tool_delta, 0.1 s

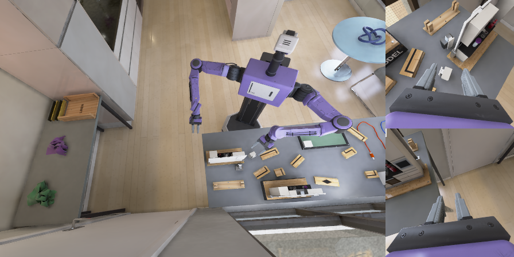R -91 1209 480, -7 75 -66, -99 0 10, 28. L 362 1199 309, -51 77 -38, -60 0 80, 60. Base. Camera 1347, -9 92 38, 100 9 0

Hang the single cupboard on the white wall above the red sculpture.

R500500500 L474485501487500516500 B500500500
